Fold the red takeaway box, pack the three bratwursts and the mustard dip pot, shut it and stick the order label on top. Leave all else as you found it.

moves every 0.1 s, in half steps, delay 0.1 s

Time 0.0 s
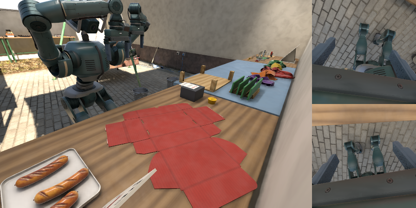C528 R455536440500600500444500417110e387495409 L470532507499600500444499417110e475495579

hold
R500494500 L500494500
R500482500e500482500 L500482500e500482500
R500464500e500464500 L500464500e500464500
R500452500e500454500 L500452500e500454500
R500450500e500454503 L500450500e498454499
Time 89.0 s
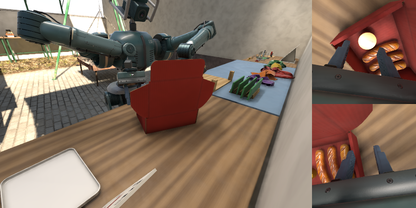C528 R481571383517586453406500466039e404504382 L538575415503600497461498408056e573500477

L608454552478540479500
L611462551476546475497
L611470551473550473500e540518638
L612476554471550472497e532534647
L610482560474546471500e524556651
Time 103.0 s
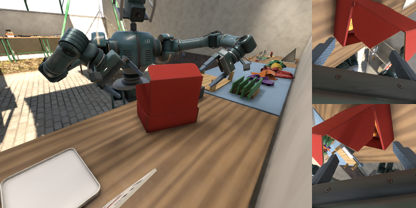C528 R479550380563567540430571491110e392544405 L560551410426566490441428462110e594513492

R567502455536508494500 L478502422524492528500e448520395
R538502475517504497500 L487502456511496513500
hold
L502498501500498500500
L500500500
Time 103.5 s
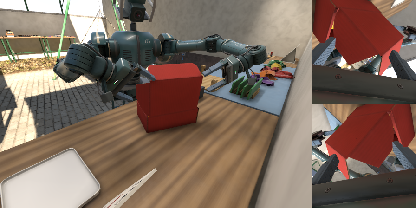C528 R490550373567555550432573510110e409543402 L557552398416555495455427449110e585517472

hold
hold
R525506520 L472502502498500499500
R551510539500498500500 L440508501498498499500
R567510544 L426508493
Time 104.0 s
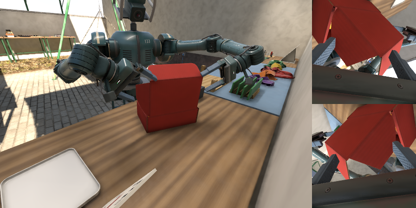C528 R493551375567555550432573510110e409544402 L552552398417555495455427449110e585517473

R563508539497500498500 L431508489496500499500
R534512542485500494500 L449512510484500495500
R498516553472500487500 L468516541470498490500e538490570
R480520558465502484500 L478518558464498489500
R479524556464502481500 L479526556462500487500
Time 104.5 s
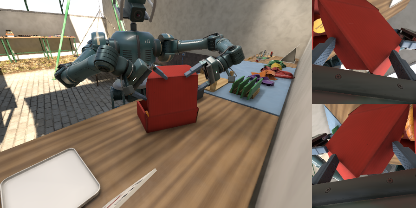C528 R501554387570558542437577499110e408549403 L539556402420558485452422460110e590516481

R481532550464500481500 L481532550461500489500
R482538549463498483500 L483540547461500489500
R483544544465498484500 L485546544463500490500
R481542543468498486500 L489546536465502490500
R464518553484502501500 L500530520480500490500
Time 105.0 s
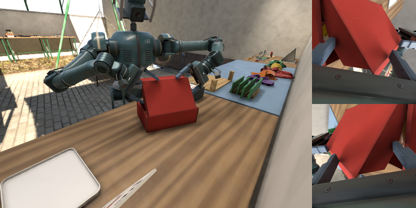C528 R496563400579557522449581472110e389559411 L534565414426557465443419488110e598520502

R449490567504506518500 L509512504494498491500
R450486582515510531500 L508510499
R462498593520512537500 L504514498502500497500
R482504596525516543500 L502516497
R501506590528518550500 L501516496504500498500
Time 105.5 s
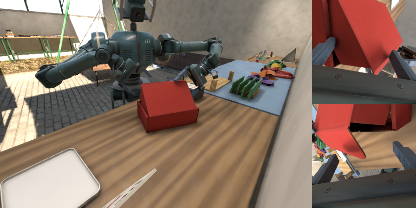C528 R485563420567572521431570482110e379555413 L535568416429559461439421493110e599522506

R529506576530520557500 L501518496
R550504561532522558500 L501522496504498498500
R562504550534522559500
R561504545530520554500
R540502527519512536500 L501518496504498498500
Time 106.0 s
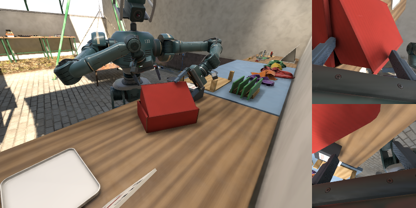C528 R496565439530589534405527512110e409546402 L535569416429559461438422494109e599523506

R516500509
hold
L501518496
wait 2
R501502496
R502502494
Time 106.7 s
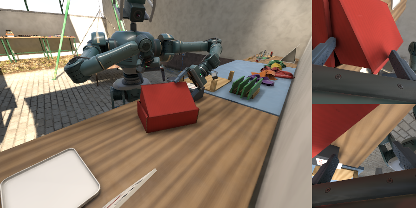C528 R499565441522590538403517516110e420544402 L535569416429559461438422494109e599523506

R502502494
hold
hold
R507510490500502500500
R513520482498504499500
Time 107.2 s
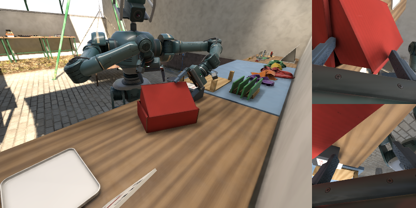C528 R499565440522590538403517516110e420544402 L535569416429559461438422494109e599523506

R512534479494504495500
R509544477485502494500
R511548471479500492500
R513546465476500492500
R513536465479500492500
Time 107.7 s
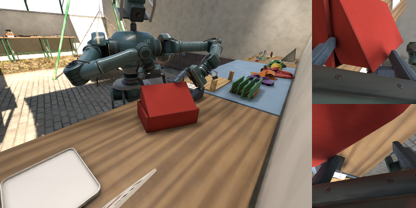C528 R502575435527592527404524516109e418547402 L535569416429559461438422494109e599523506

R511526468479500492500
R511520471479502492500
R511518471479502492500
R511516468477502491500
R512512467474502491500
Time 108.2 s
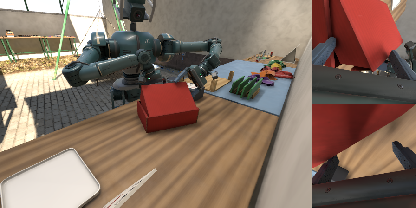C528 R505582428534594508406533510109e416548403 L535569416430559461438422494109e599523506

R513510465473502490500
R514506468475502490500 L500520500505500496500
R509500481485502494500 L494524498509498484500
R504492495 L486530495516498472500
R502490501 L483538493520496462500
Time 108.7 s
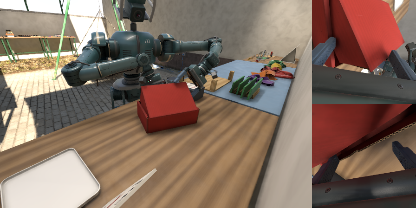C528 R507584422539592491408539503109e415548403 L534569415433564461434425492109e598521505

R502496501 L486540492519494460500
R502496501 L486540492517492460500
R500498503500502497500 L486538495515492462500
R498498506 L488538496517494463500
R491496509501502498460 L490536497516494465500
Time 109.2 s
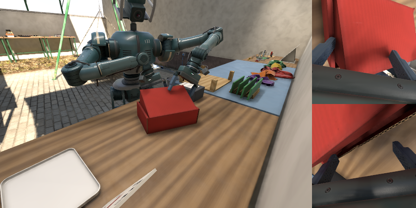C528 R506584423539591490408540503109e415547402 L531574413461586468414454479109e592507492

R462478512501502498460 L492532497512494474500
R427458509501502498460 L496528499511496481500
R404456492500500500460 L496524499511494481500e475494460
R401464470500498500460 L497526498510492475500e471496454
R407472455500488500460 L495526496513492472500
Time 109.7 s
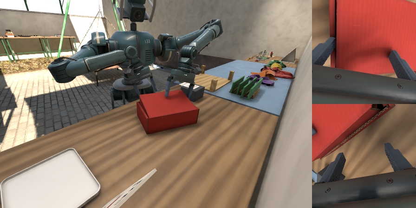C528 R491576423540591490409541503076e403544403 L530578412484596475406477473110e584499481

R418476453500474500460 L497524498513492472500
R437478454500466500460 L497524498513492472500
R455482457498462499460 L498522499512492474500
R462486460498460499460 L498516499506494485500
R466488465498462499465
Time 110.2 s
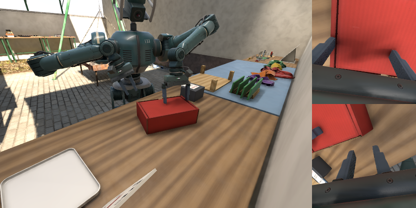C528 R473570412543590500412542479031e378540410 L530581411510598484405504468109e572494468

R479492478498476499500 L500510500501496498500
R493498490500490500500
R501502498500498500500 L500510500502498497500
hold
L503502500502498497460
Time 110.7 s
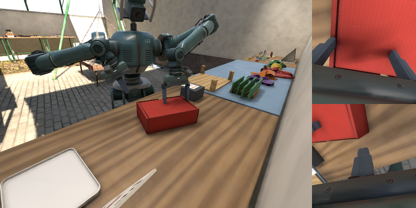C528 R469568408543590505416542466000e374540413 L530581411509598484406503467109e571494468

L516462499501496498460
L529414494496492502460
L534384487483480513460e529464568
L533386485474466523460
L547408497466456533460
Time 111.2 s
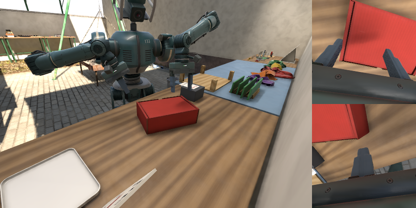C528 R469568408543590505416542466000e374540413 L535564410505597477410494457079e575490476

L566434518464452536462
L583472538463452537500
L590506550465452539500e572582646
L588538556466452540500
L584554558467452538500
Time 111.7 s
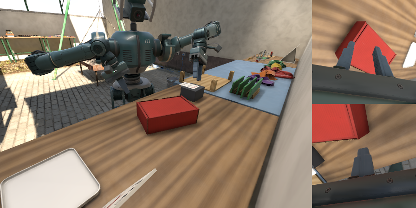C528 R470568408543590506416542466000e374540413 L554554417490583446444450434036e593499509

L578562556469454536500
L573558553471458536500
L549540535481472523500
L521516515
R498500499
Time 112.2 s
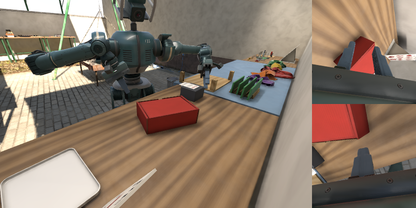C528 R470568408543590505416542466000e374540413 L569567430491565425484424437036e595535542

hold
hold
hold
L501500498
L503500500
L503500500
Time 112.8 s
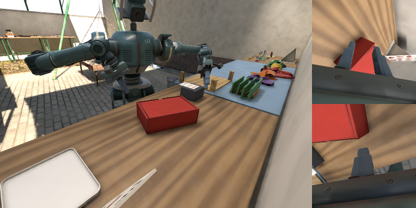C528 R469568408543590505416542466000e374540413 L570567429491565425484425436036e595535543

hold
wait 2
B499498503
B498494509
B497488516
B496483523
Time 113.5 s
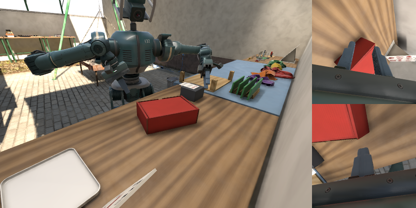C528 R470568408543590506416542465000e374540412 L570567431492566425485425436036e593535544

B494478530
B493475536
B492471541
B491468545
B490465548
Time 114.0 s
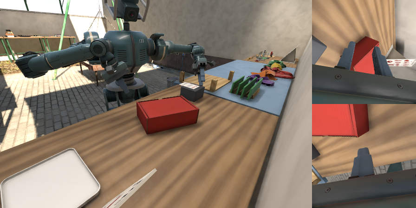C528 R469568408542590511421542456000e373540401 L566567442501565424492425435036e577535557

B490463551
B490462553
B490461554
B490461554
B491462552
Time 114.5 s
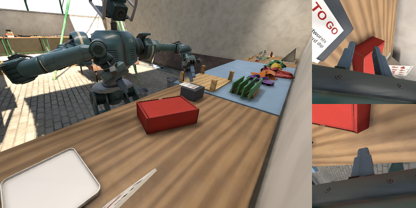C528 R468568408539590519431542442000e375540383 L557567460515565426504425434036e545535575

B491464550
B491466547
B492469543
B493473538
B493477533
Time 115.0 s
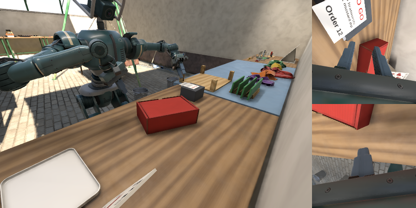C528 R467568408535590525442542430000e380540366 L545567475528565430516425436036e513535586

B494481527
B496486520
B498491513
B499496506
hold
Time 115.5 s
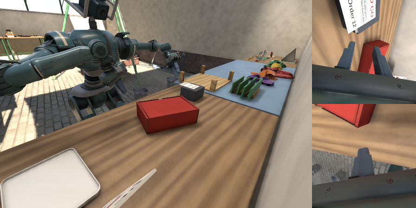C528 R466568408533590528449542425000e384540359 L538567481534566433522425438036e496535589

hold
hold
hold
L511524518488488503500
L523548536475476507500e447544528
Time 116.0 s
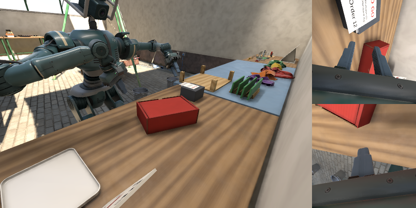C528 R466568408533590528449542425000e384540359 L538567482535565433522424439036e496535589

L528560547469470509500e436536533
L527552544470472508500e446518527
L517532527482482504500e468508516
L505512511e488502506
hold
